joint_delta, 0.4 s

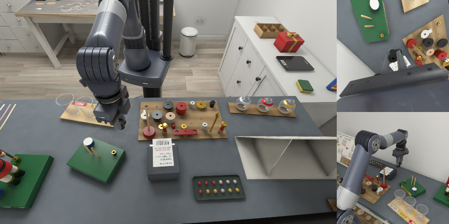R joints -17 43 51 0 86 106, 593 166 225, -1 0 -100, -100 -3 1, 22. Torso joints 511. Base. Camera 839 378 667, -59 -13 -79, -25 97 3

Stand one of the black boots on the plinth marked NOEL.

R573574425497501488478 B500500500
